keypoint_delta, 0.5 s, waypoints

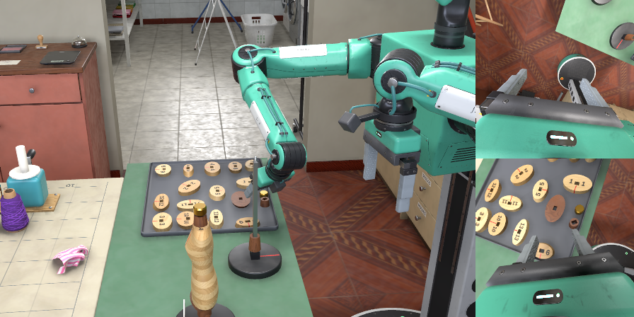R 56 794 1426, -34 77 54, 85 0 53, 69. L 256 487 879, 0 100 0, -26 0 97, 110. Base. Camera 1714, 0 44 90, 100 1 0

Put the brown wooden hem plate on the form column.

R415522572553498563579498487 L500500501500500499500499499 B500500500
